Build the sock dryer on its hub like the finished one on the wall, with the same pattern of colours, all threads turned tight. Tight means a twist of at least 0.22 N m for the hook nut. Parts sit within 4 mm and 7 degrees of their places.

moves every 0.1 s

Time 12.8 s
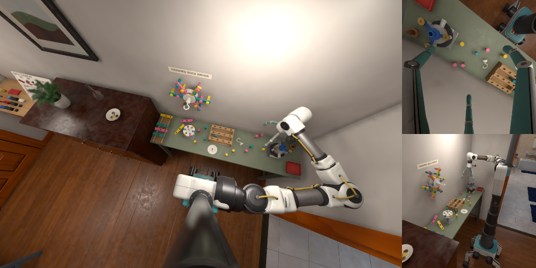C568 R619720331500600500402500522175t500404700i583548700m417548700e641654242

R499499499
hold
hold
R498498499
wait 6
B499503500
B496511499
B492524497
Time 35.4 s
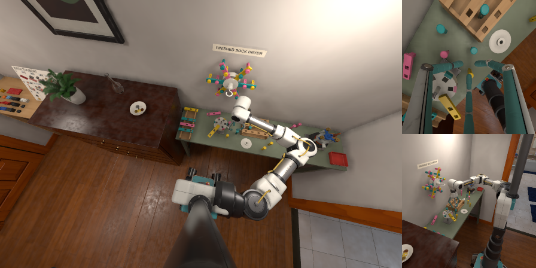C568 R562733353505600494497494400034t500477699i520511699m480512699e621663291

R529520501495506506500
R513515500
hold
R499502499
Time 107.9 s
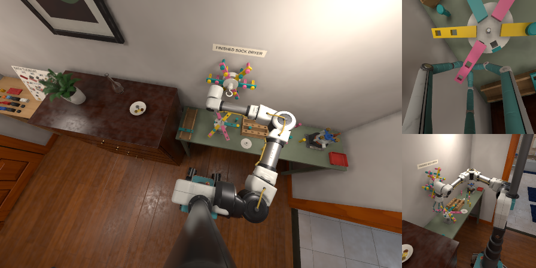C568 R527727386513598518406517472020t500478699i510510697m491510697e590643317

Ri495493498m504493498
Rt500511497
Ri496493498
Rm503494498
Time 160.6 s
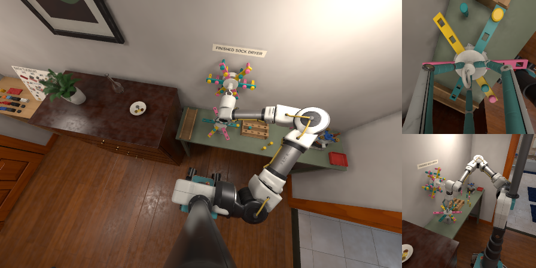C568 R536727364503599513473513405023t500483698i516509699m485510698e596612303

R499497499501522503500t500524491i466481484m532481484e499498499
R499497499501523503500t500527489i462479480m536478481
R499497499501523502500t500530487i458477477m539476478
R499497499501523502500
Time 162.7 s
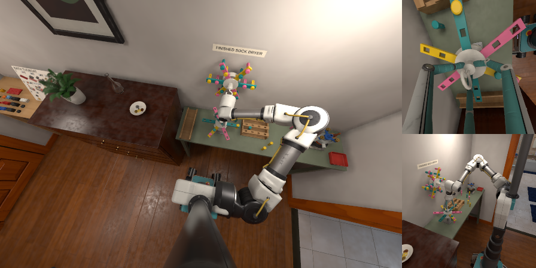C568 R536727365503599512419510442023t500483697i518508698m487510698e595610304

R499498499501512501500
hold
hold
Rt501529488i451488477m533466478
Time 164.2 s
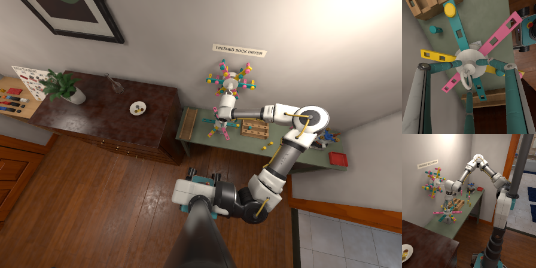C568 R536727365504599512413509452046t500471699i526514699m476515699e594610304

Ri504503500
Rm498501500
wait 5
R498500500
hold
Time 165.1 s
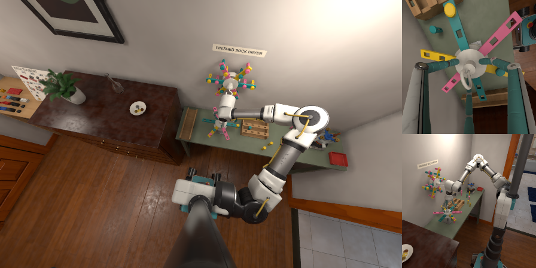C568 R536727365504599512413509452056t500466699i530517699m470517699e594610304

hold
hold
hold
R504491498502507502500t500505500i496498500m504497500e514503492
R510483498504515504500t500510500i491495500m509494500e525506485
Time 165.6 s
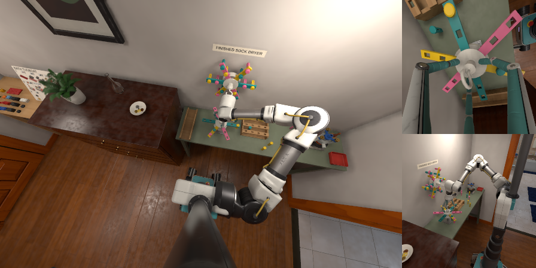C568 R536726365503599513411509456050t500469699i528516699m473516699e595610303

R519480499507525507500t500503499i496498499m504497499
R527484502508533509500t500509498i488493497m512493497e540512474
R535494509507539508500t500503500i498499500m503499500e538519478
R541503516505543507500t500503500i497498500m504498500
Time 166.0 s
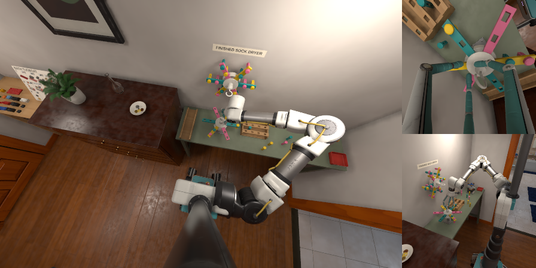C568 R545721367501598521400502493031t500477699i519511698m482511698e607613296

R545513523502544505500t500509498i489494497m512493497
R547518527501544504500t500501500i499500500m501499500e515529500
R548521528501544503500t500497502i504502502m494503502e513533503
R546523526502544503500t500494502e509528504
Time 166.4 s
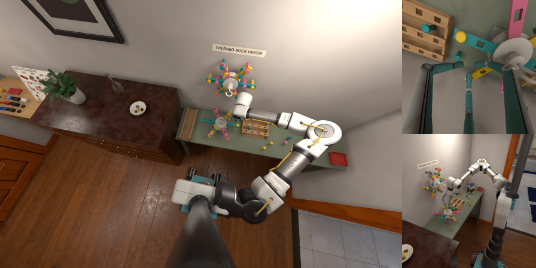C568 R562728376506598520410497543030t500478699i519511699m482510699e612622295

R537523520505542504500
R524523512507539504500m499501500e509525500
R512524505508530504500e512531498
R506524501506521503500e511530498
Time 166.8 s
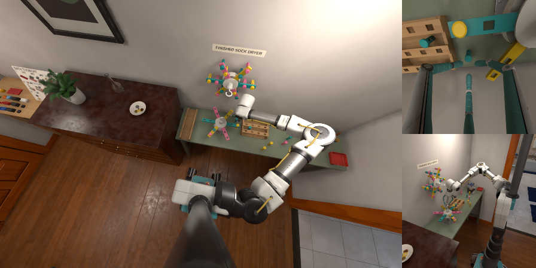C568 R571736380511597523435489576034t500477699i520511699m480512699e614630296

R502518500504512502500
hold
hold
hold
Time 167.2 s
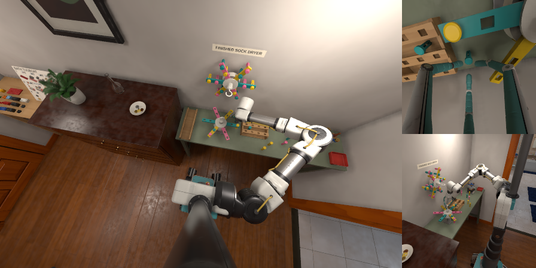C568 R571740380511596525441486580034t500477699i520511699m480512699e616635296

hold
R499508498
R500516498500499500500
R500521498
R500518500t500503500i498499500m502499500
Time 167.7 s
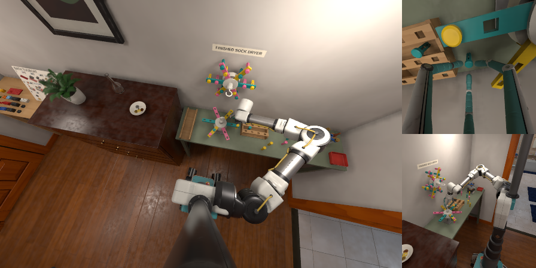C568 R571743380511596525441487580034t500477699i520511699m480512699e616638296

R499514499t500505500i496498500m504498500
R499510500t500505500m504498500
Rt500505500i496498500m504498500
Rt500505500i496498500m504498500
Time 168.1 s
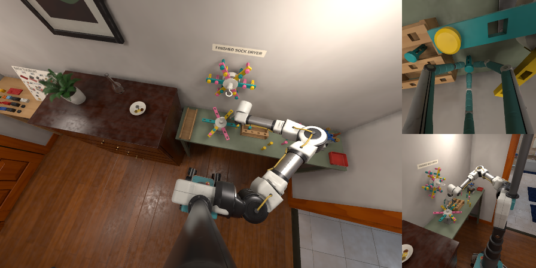C568 R571748380511596525441486579025t500482699i516509699m483510699e616640297

R499500499t500505500i496498500m504498500
Rt500503499i497498499m503498499
Rt500509496i488492495m512492495
Rt500516494i479487491m521487491
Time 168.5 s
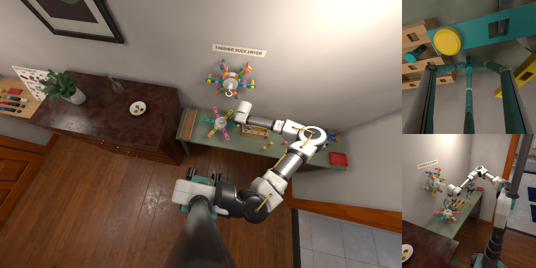C568 R572749380511596525441486579020t500485699i514508699m485509699e616641297

Rt500518493i477486490m524486490
hold
Rm522487490
Ri477487490
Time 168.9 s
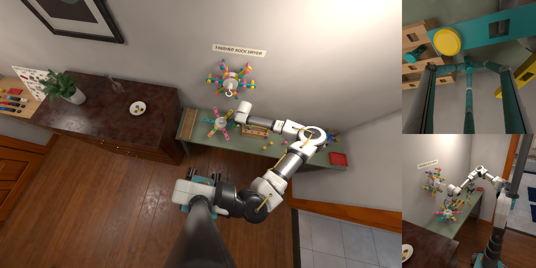C568 R572749380511596525441486579017t500487698i514508699m487508699e616641297

R497492498501497500500
R495480496501492500500
R492467493503483501500e512482482
R488457489504473502500
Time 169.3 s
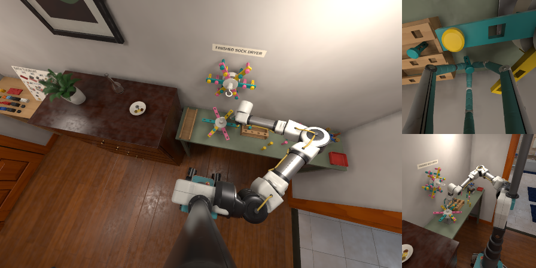C568 R570744379509596527435485574017t500487698i514508699m487508699e617638294

R484453486506465502500
R480451485506461501500
R472453488502460499500
R461456493495461496500
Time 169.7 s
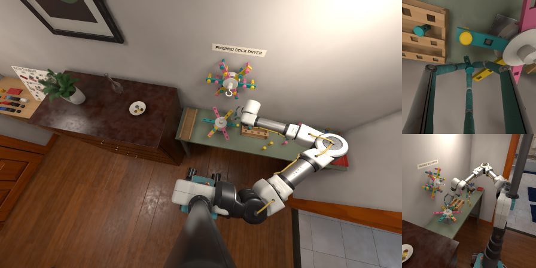C568 R565730376496594533413480545017t500487698i514508699m487508699e623631284

R457461501491463496500i476487489e476473521
R461467510491465500500e477483523
R473477514494470505500e486496516
R487491513498478508500e498510507
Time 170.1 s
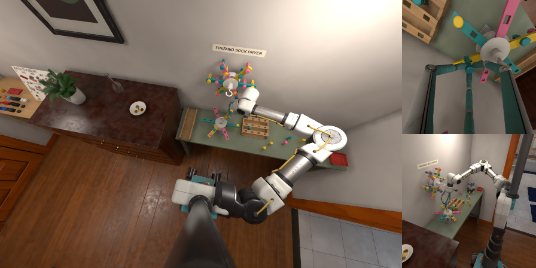C568 R551717377484597520401484502017t500487698i513508699m487508699e616625291

R496501509501486507500e504513501
R500504505
hold
hold
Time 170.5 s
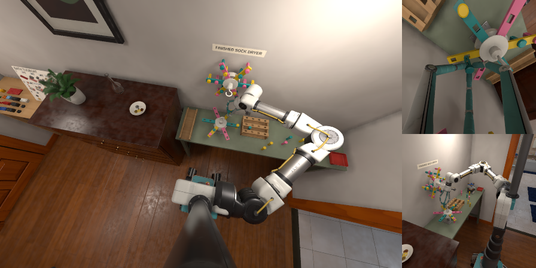C568 R549718380476595519403478490017t500487698i513508699m487508699e617628292

hold
R498499499500501501500
R499500498500501504500
R500501498499501506500
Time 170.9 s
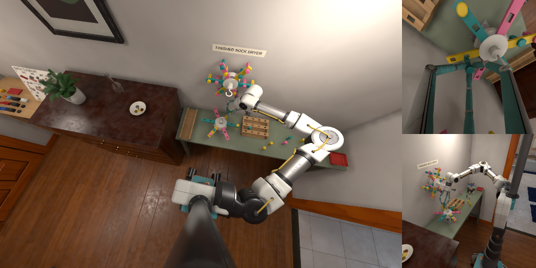C568 R549718380474595519404475491017t500487698i513508699m487508699e617628291

R501502498499501506500t500515495i476488489m522487490
R500502499500501504500
hold
R498501499500500501500
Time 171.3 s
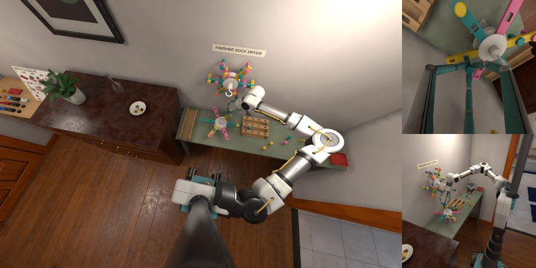C568 R549719379470593519405471492017t500487698i513508698m487508699e619630290

R499502499
R499504499
R499505499
R498504499
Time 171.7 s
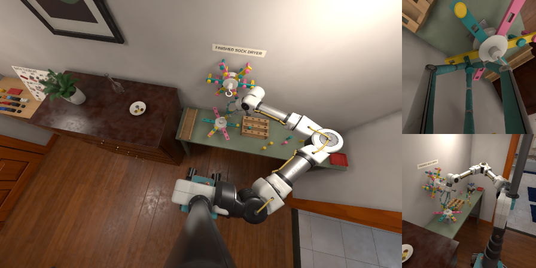C568 R549720379469593518405470492017t500487698i513508698m487508699e619631290

R498503499
hold
hold
R500506500499500500500m523488490
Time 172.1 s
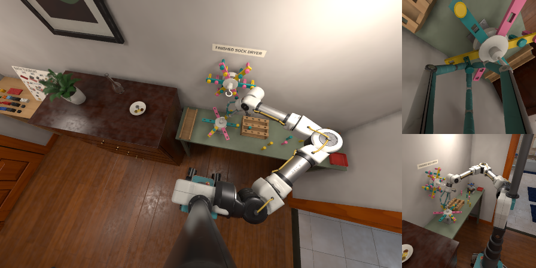C568 R549721379469593519405470492017t500487698i513508698m487508699e619632291

R500512501498500500500
R500520501
R499523500e498511506
R499522499e499509504
